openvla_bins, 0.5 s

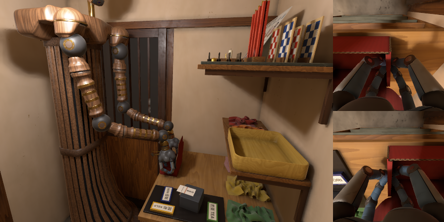R 27 444 1299, 19 96 20, 85 -26 45, 12, tips 0 -13 174, 21 0 172, 2 19 173, -11 -2 173. L 78 391 1498, 22 96 20, -48 -8 87, 11, tips 0 16 177, 14 -1 177, 1 -14 178, -15 2 177. Base. Camera 1624, 2 -96 -26

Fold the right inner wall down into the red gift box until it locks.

171 133 112 128 128 128 0 128 128 128 129 127 128 127 129 128 128 128 128 171 132 111 128 127 127 0 128 127 127 128 128 128 128 128 128 128 128 128 128 128 128
